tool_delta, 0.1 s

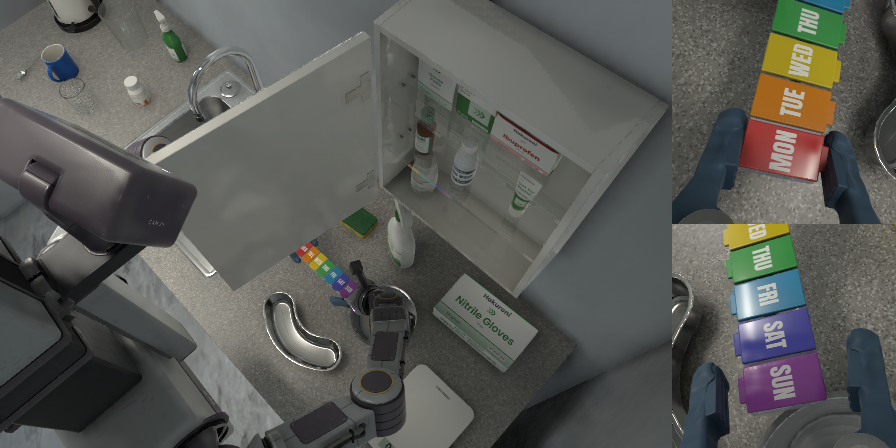R -83 1192 399, -53 68 51, 70 1 72, 70. L -191 1193 503, 48 74 -47, -70 0 -71, 44. Base. Camera 1303, -8 90 43, 100 9 0

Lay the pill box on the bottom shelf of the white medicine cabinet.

R500500500500500500460 L501500499500500500490 B500500500
